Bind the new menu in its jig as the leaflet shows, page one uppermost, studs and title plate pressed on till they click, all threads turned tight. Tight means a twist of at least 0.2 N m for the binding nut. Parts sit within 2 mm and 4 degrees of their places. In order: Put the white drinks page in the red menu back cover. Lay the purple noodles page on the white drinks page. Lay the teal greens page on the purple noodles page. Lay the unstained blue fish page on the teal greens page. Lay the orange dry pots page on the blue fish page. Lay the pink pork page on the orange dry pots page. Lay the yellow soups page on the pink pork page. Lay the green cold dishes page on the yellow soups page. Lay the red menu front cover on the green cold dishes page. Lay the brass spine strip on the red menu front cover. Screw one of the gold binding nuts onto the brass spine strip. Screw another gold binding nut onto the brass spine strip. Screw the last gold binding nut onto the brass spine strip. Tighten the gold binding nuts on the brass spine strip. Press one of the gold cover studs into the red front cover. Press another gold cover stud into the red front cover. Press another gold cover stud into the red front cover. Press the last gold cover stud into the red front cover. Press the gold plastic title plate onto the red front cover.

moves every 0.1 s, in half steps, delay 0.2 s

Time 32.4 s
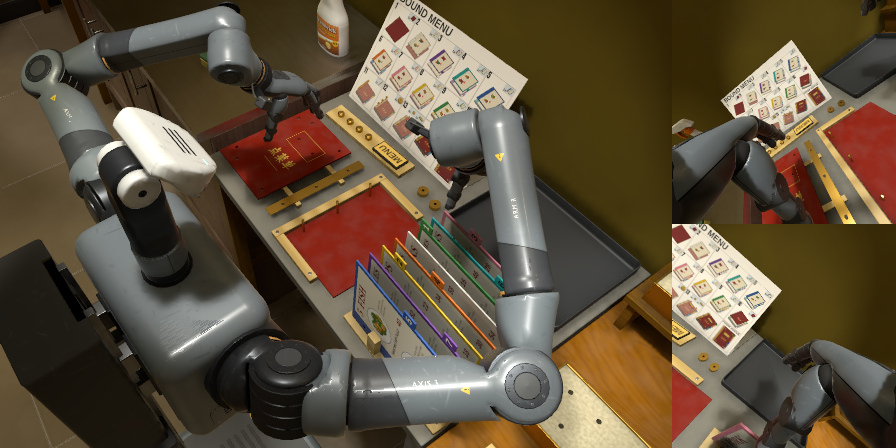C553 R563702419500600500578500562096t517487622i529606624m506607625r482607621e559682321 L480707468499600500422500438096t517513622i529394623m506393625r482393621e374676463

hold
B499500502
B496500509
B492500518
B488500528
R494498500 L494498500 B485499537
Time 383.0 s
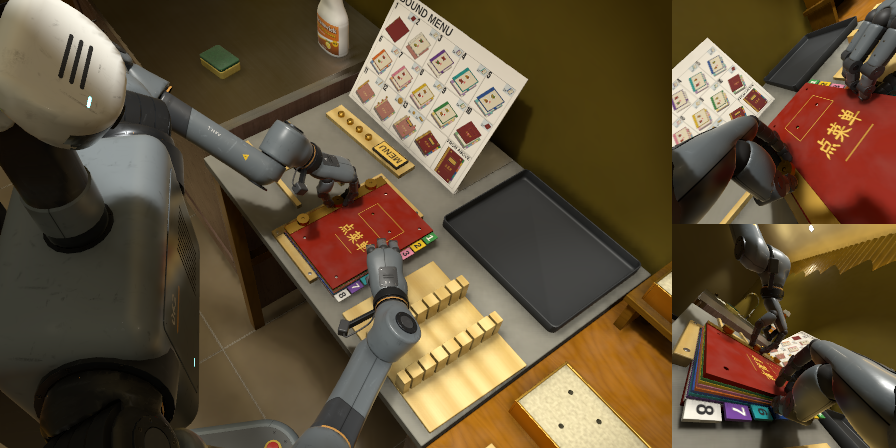C553 R520753415498576565498435576012t517533623i525561625m506561624r486561621e486703294 L501752454498600501403498475016t517472623i525439624m506438624r486457557e401660456

L499506501500540500500
Rt502502500 L497508500500572500500
L499506501499554501500
Lt501472489i499513495
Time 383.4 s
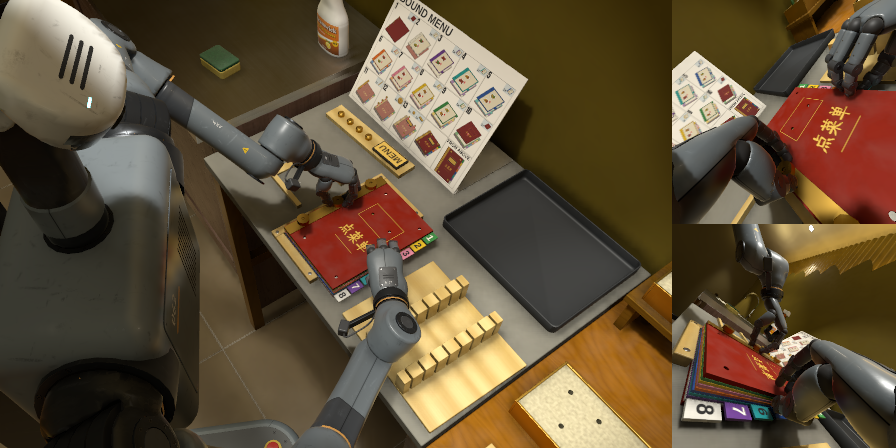C553 R520753415498576565497435576012t517533623i525561625m506561624r486561621e486704294 L501752454499600502400499492016t517471623i525439624m506438625r486457557e404654459

L499506501
Rt501503500
hold
hold
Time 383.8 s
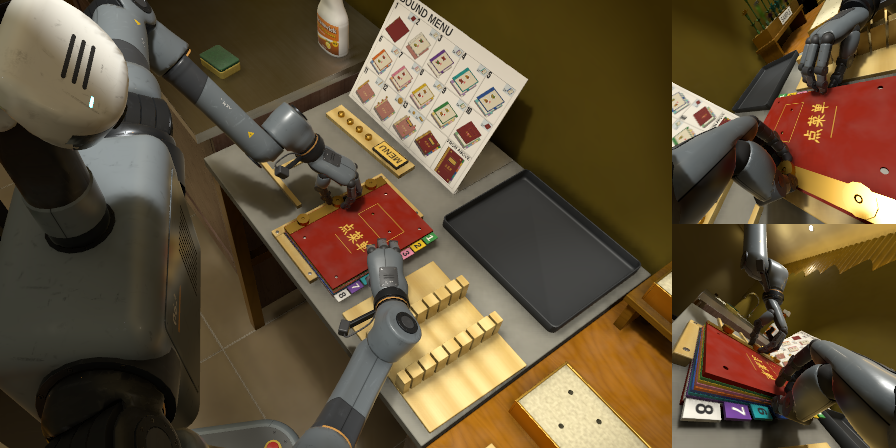C553 R520753415498576565498435576012t517532624i525561625m506561624r486561621e486704294 L501752454498600502401498515016t518472623i525439624m506438624r486457557e413644463

L499506501499524499500
L499508499499548499500t500471489m500514494
L499506501500554500500e571462514
L497506503500540500500t500470488i499513495m500515493
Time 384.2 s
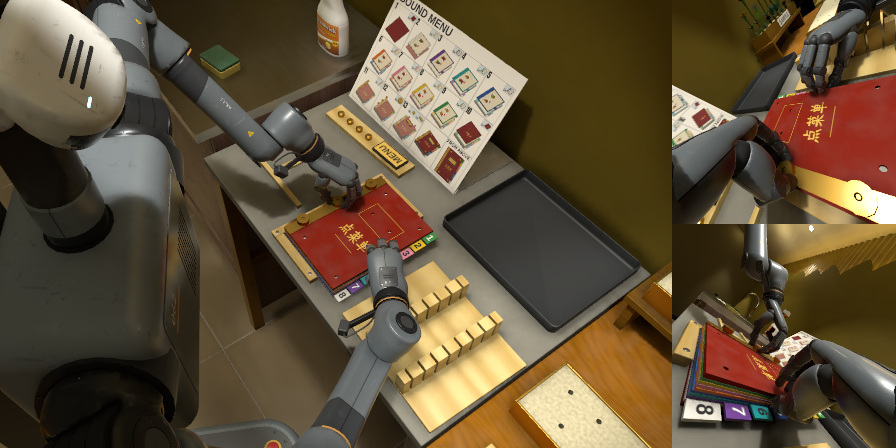C553 R520753415498576565497435576012t517532624i525561625m506561624r486561621e487703294 L501752454499600501402498522016t517471623i525439624m506438624r486457557e415642464

L496504501499520501500m500513494
Rt501503499 L496504501
Li499514495
Rt501502499
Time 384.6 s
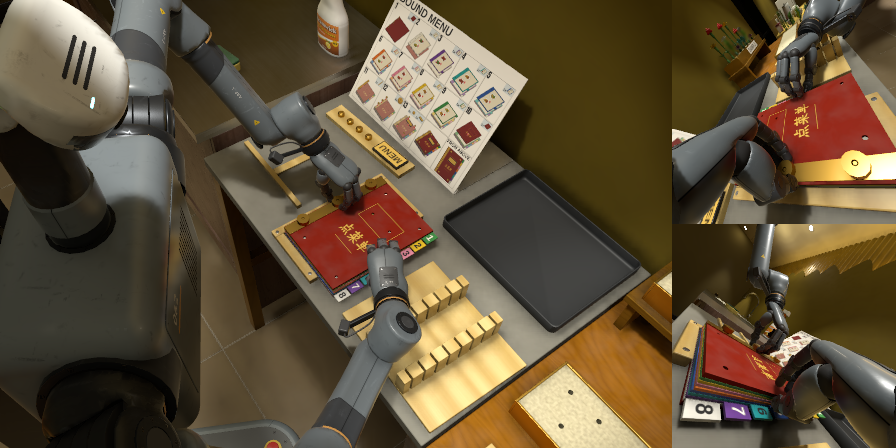C553 R520753415498576565498435576012t517533624i525561625m506561624r486561621e487704294 L501752454499600501412498548016t517472623i525439624m506439624r486457557e425636465

hold
hold
L499504501500514500500
L499504501500536500500
L497504503500536500500
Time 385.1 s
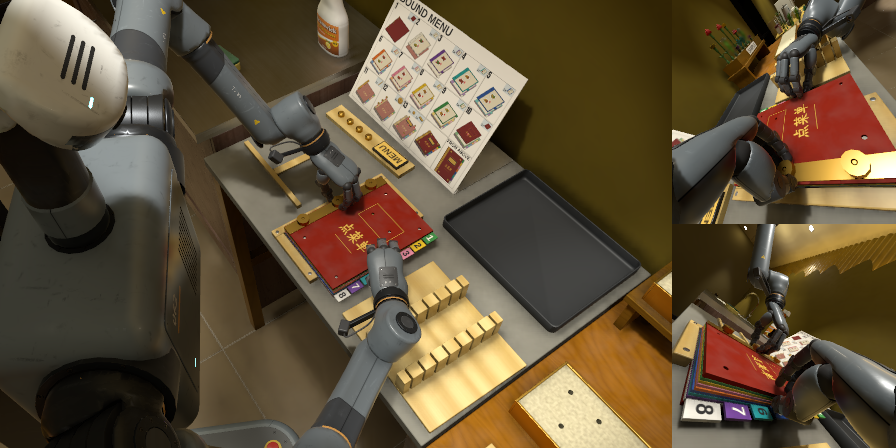C553 R520753415498576565498435576012t517533623i525561625m506561624r486561621e487704294 L500752454499600501412499548016t516472623i525439624m506439624r486457557e425636465

hold
hold
L496504501501506501500
L499504501501524501500
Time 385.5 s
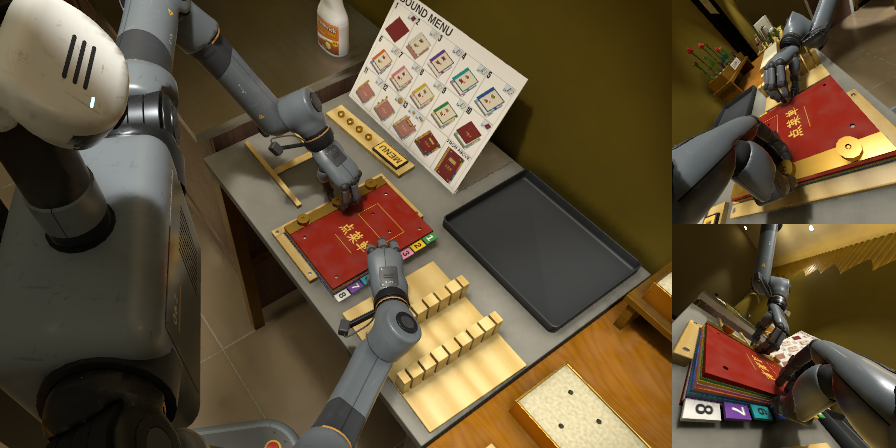C553 R520753415498576565498435576012t517532623i525561625m506561624r486561621e487704294 L500752454500600501423499564016t516471623i525439624m506439624r486457557e428637466

L497504503499538501500
L496504501499530501500
hold
hold
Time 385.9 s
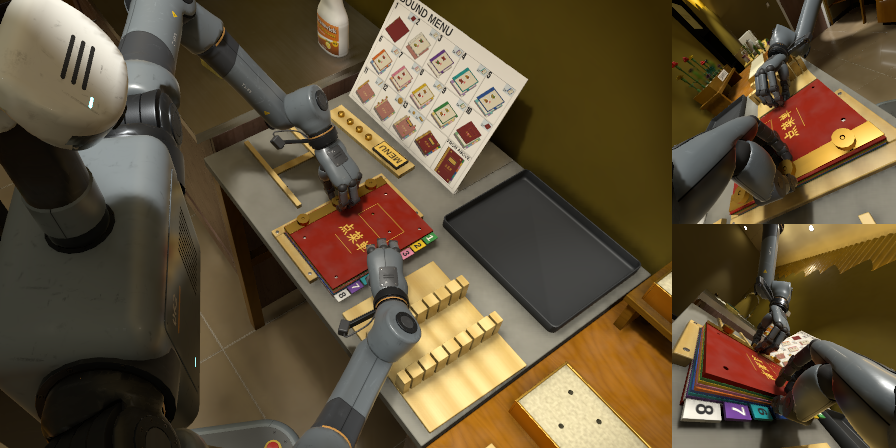C553 R520753415498576565498435576012t517532623i525561625m506561624r486561621e487704294 L500752455500600501435499576016t517471623i525438624m506439624r486457557e430639466

L497504500501524501500
L496504501501542501500
L496506501500532500500
Lt499471489m500513495
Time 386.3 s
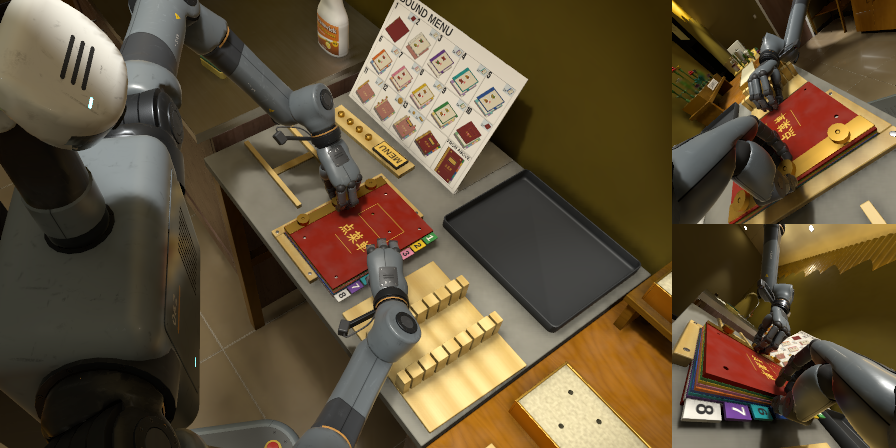C553 R520753415498576565498435576012t517532623i525561625m506561624r486561621e487704294 L500752455499600501445498584016t517471623i525438624m506439624r486457557e432640466

hold
L496504501500502503500
hold
hold
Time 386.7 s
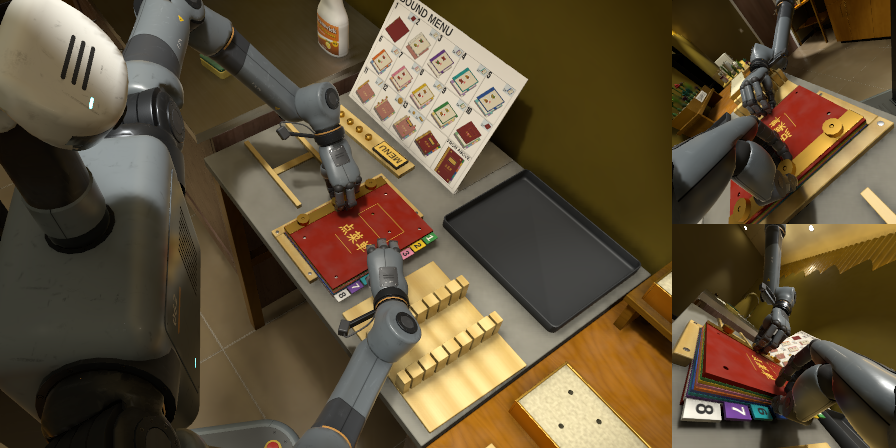C553 R520753415498576565498435576012t517533623i525561625m506561624r486561621e487704294 L500752455500600501453499588016t517471623i525438624m506439624r486457557e433642466

L497504500500524500500
L496504501500542500500t498472489
L496504501501532501500
hold
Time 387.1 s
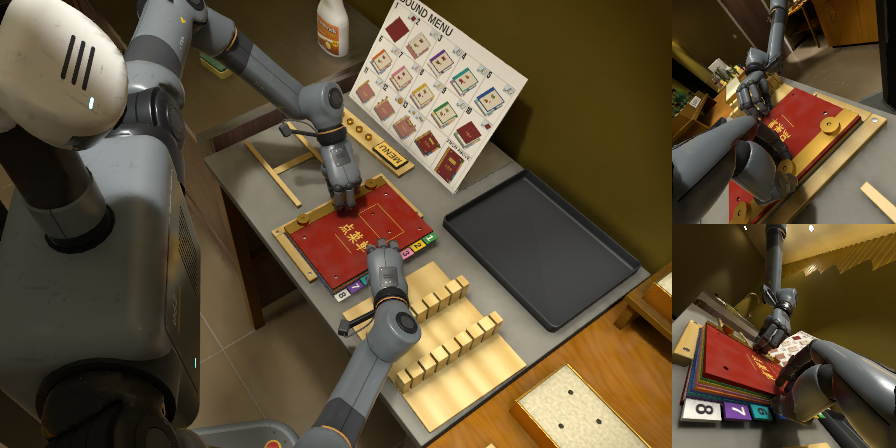C553 R520753415498576565498435576012t517533623i525561625m506561624r486561621e487704294 L500752455499600501458499591016t517471623i525438625m506439624r486457557e434643466

Lt497473490m500513494
hold
hold
L499504501500524500500
L499504501500542500500
